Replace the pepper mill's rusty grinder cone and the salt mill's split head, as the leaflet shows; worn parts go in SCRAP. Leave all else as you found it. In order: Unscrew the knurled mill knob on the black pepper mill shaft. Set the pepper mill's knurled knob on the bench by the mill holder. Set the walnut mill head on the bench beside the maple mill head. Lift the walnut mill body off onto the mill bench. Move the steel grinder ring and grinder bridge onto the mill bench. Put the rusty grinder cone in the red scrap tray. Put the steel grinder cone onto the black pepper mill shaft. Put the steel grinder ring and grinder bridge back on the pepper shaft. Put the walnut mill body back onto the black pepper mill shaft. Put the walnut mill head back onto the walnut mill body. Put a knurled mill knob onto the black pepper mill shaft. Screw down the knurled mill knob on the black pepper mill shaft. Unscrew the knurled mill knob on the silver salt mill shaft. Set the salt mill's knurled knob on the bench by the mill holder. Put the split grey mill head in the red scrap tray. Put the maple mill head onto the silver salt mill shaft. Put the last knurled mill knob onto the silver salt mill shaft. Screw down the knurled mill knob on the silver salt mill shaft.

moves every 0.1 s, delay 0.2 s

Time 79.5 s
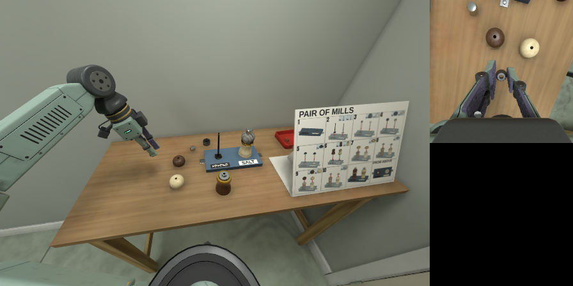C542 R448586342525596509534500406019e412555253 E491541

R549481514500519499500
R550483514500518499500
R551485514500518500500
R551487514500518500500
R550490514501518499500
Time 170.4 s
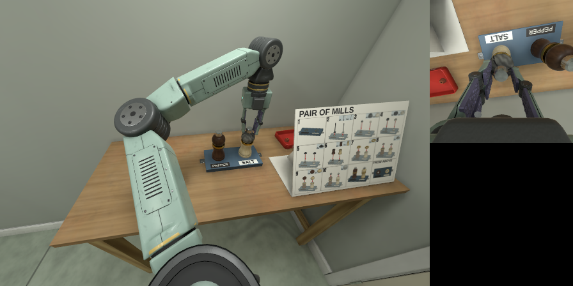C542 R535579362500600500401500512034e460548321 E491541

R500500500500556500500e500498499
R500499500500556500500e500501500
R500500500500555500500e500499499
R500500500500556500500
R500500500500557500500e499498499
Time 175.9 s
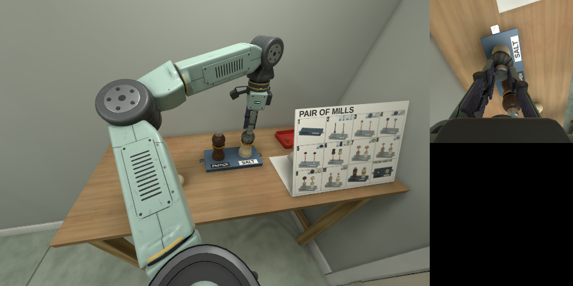C542 R535579362500600500496500400024e460536315 E491541

hold
R500490500
R500481499e504496500
R501476492500504500500
R502481483499508500500
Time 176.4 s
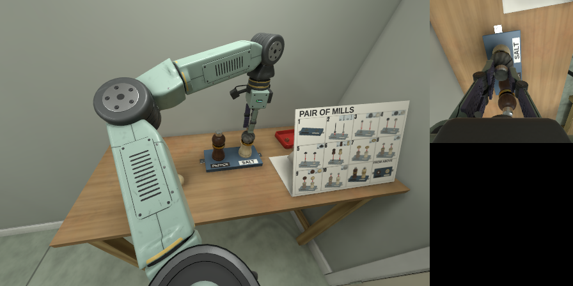C542 R535576362500600500500500400024e460535314 E491541

R503494471499512500500
R504509460500515500500
R504523458500516500500
R504532461499516500500
R504538467499516500500e487520504
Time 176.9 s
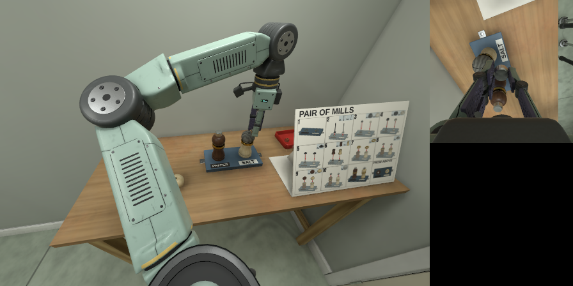C542 R536573348500600501480501402024e457534312 E491541

R503542471499516500500e489523507
R502547476499516500500e491525508
R502547483499515500500e493525508
R502547488500515500500
R501541493500513499500
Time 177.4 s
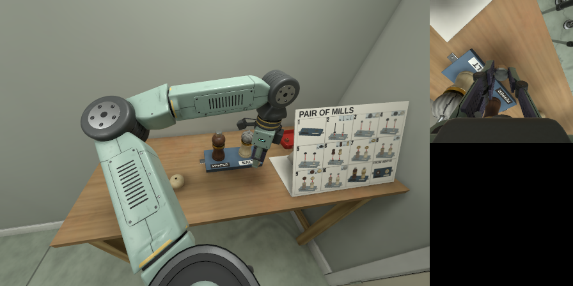C542 R538593333500600500455500411024e450544313 E491541

R500532496500509499500
R500522499500505500500
R500515500
R500509500500501500516
R500504500
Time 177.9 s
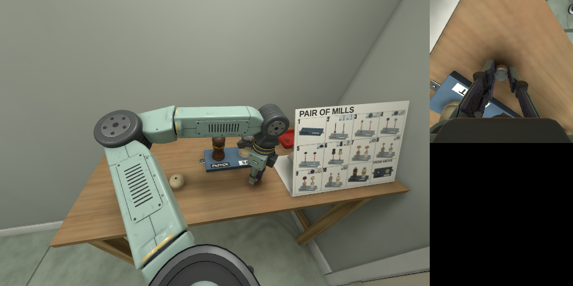C542 R538613329500600500438500422024e449554317 E491541

hold
hold
R500500500
hold
hold
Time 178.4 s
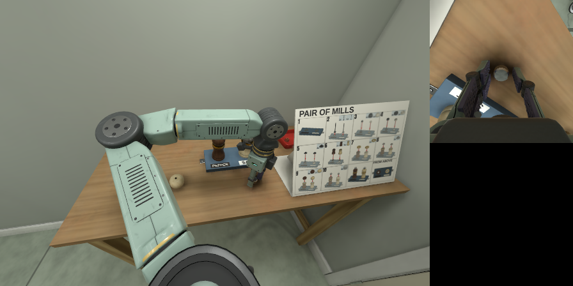C542 R538615329500600500437500422040e449555317 E491541

hold
R500486500499498499500
R500472500499496498535
R500460502498494497500e497490494
R500454504496493495500e497491494
R499451508496492494500e497489493
R499450511496491494500e499487493
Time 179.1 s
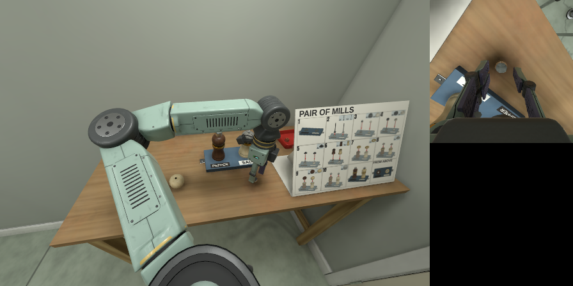C542 R538604330503600498442500419046e448551315 E491541

R499452516496491494500e501488495
R498454521496491494500e503489497
R497461527497491494500e505492500
R497467534497491494500
R497479540497492494500
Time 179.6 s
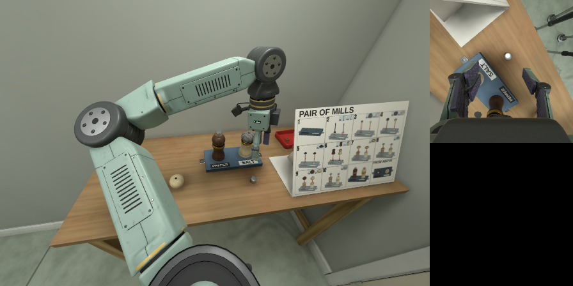C542 R538578337515599493455500411075e447545312 E491541

R496493543498492494500
R496513539498491494500
R497529532499491494500
R499536519499494495500
R499535508500495496500e488524501
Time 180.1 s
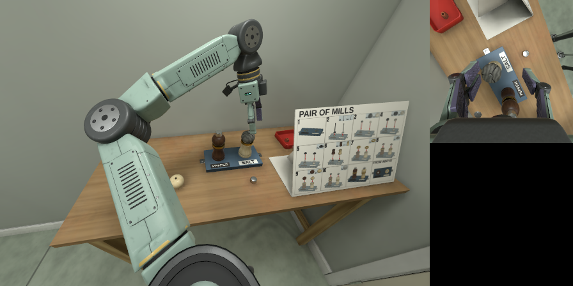C542 R536569355526596491468500405075e450547315 E491541

R499528502
R500519500
R500510500
R500504500
hold
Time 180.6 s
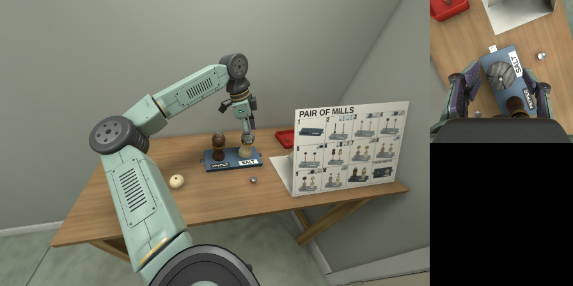C542 R535586362534594492477500403075e445557315 E491541

R500500500500500500465
hold
hold
hold
hold
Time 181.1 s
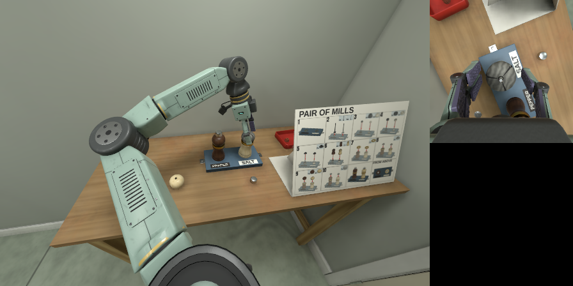C542 R535587362534594492477500403071e445557315 E491541

hold
hold
hold
hold
hold
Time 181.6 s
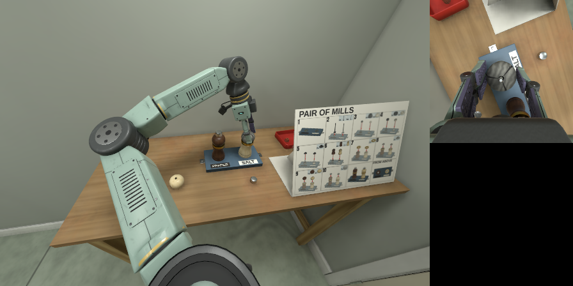C542 R535587362534594492477500403052e445557315 E491541

R500489500
R500476500
R500465500
R500463500
R500475500
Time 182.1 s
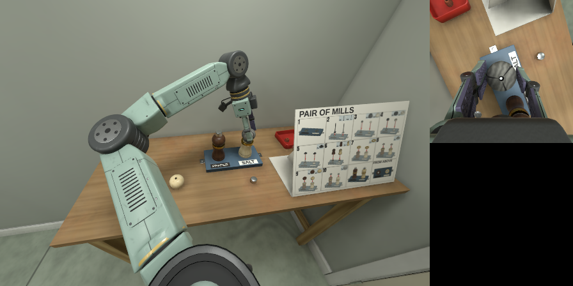C542 R535582362534594492477500403052e446554315 E491541

hold
hold
hold
R509498511500499500500
R517494523
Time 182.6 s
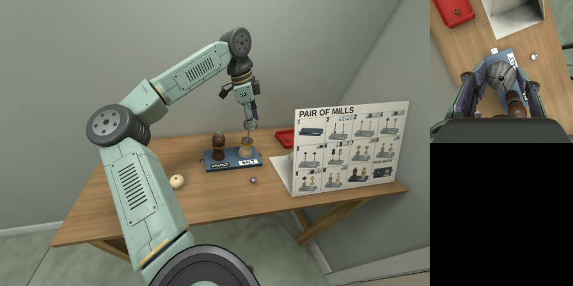C542 R535572362534594492477500403052e449549315 E491541

R521485533500498500500
R519476537501497500500
R521467532501497500500
R524461524501497500500
R529459512501497501500
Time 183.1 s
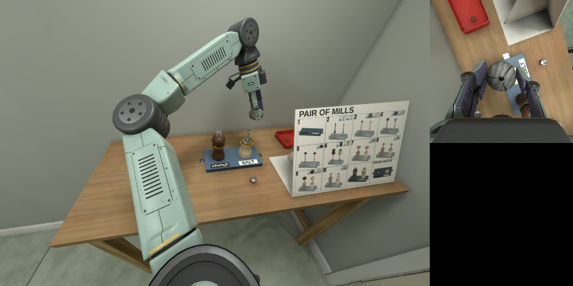C542 R543566374534594492480499402052e463545321 E491541

R532460502501497501500
R536463493501497500500
R537467488501497500500
R535474490501497500500
R530482495
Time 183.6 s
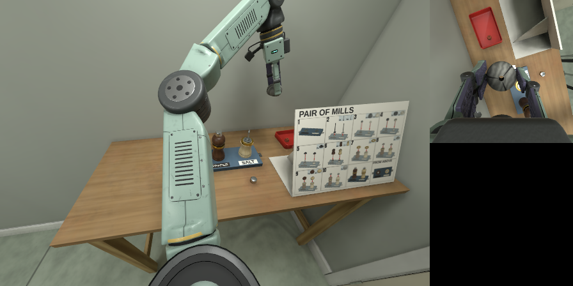C542 R559545380534594494485499401052e488534323 E491541

R517491498500499500500
R506497499
hold
hold
R512510506500500498500
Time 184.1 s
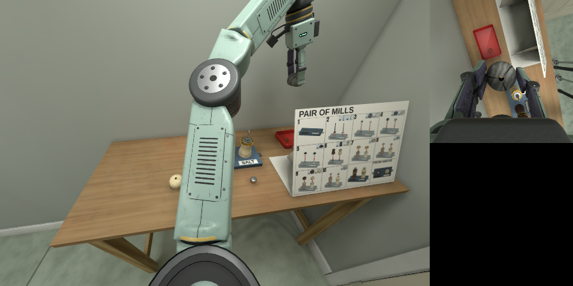C542 R571537376533594496488500401052e502529321 E491541

R525520511
R534531514499500498500
R536537514500500497500
R535542515500499496500
R532544514500499496500
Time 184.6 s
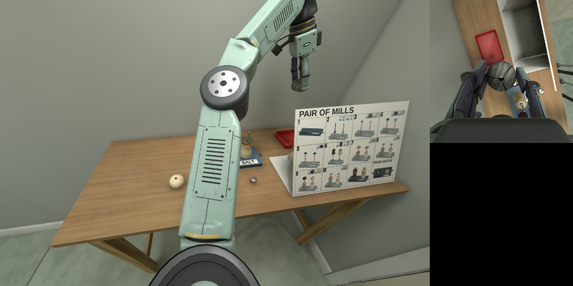C542 R579544380536593495488499401052e508533323 E491541

R531546513500500496500
R529547512500500496500
R526548511500500496500
R523550510500500497500
R519551509500500497500
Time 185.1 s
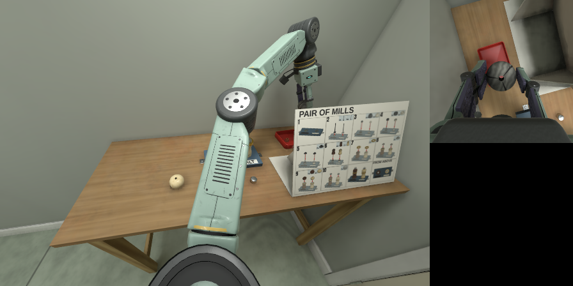C542 R597568387542591494488499401052e515546328 E491541

R516550507500500496500
R509542504
R504533502500499498500
R501518501
hold
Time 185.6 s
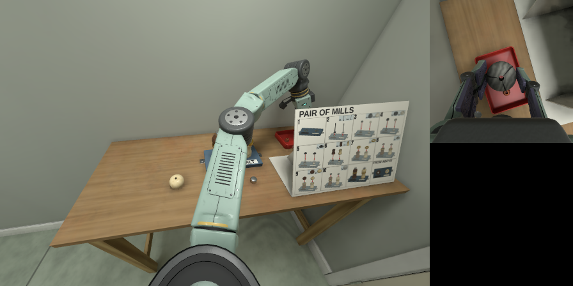C542 R606592391546588494487499401051e516560332 E491541

hold
hold
R500500500
Re500496499
Re499488497
Re500486497
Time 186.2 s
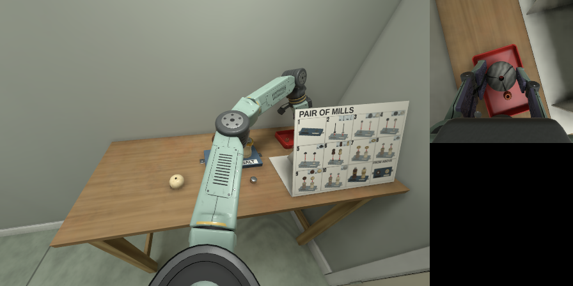C542 R607599392547588494488500401051e514563333 E491541

Re499487496
hold
hold
hold
R497511500500496500500
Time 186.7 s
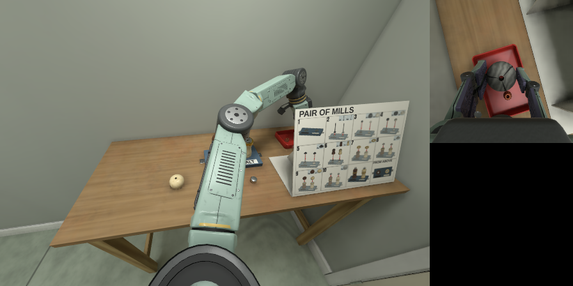C542 R607599391547588494488500401051e514557332 E491541

R495522499500492500500
R495525499500491499500
R498522499500492499500
R500517500500494500500
R500511500500497500510
